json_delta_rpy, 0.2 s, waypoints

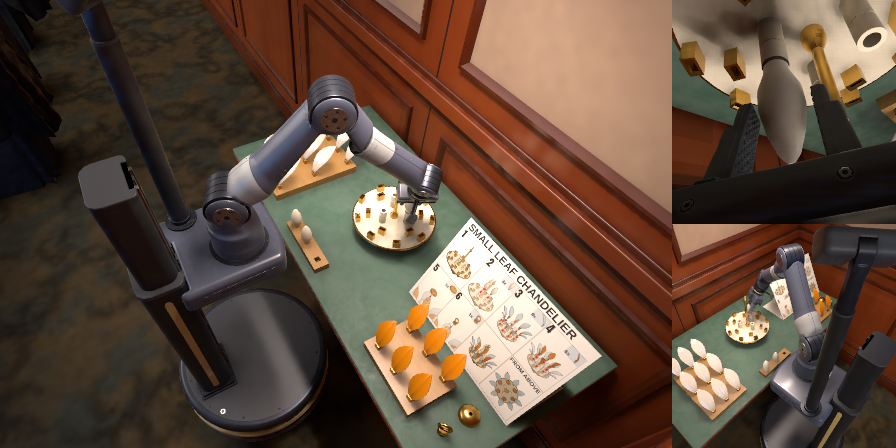R 570 -99 129, 23 42 -88, -88 48 0, 42. Base. Camera -55 -752 1096, 31 55 -78, 88 -48 1

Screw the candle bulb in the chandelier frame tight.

{"arm": {"position": {"x": 1.8, "y": -1.0, "z": -2.0}, "rotation": {"roll": -0.1, "pitch": 0.0, "yaw": 46.3}}, "base": {"forward": 0.2, "left": -0.3, "turn_left": 0.0}}
